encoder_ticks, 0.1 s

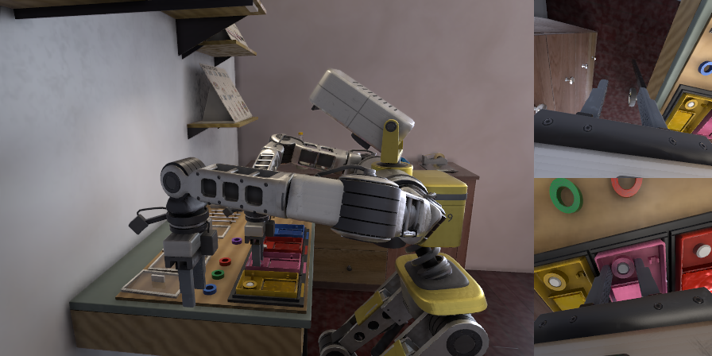R joints 105 4 -103 90 -76 78 88, 393 57 38, 1 0 -100, -8 -100 0, 36. L joints 126 56 -121 83 -71 93 18, 473 369 138, -1 0 -100, -7 -100 0, 46. Torso joints 276. Base. Camera 296 911 479, 8 -97 -24, -100 -8 -2
3238,2090,878,3076,1187,2939,3048,36,3483,2687,672,2994,1243,3105,2252,46,276,0,0,2048

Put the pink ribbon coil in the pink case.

3245,2093,886,3074,1197,2947,3046,36,3484,2687,672,2995,1243,3105,2252,46,276,0,0,2048
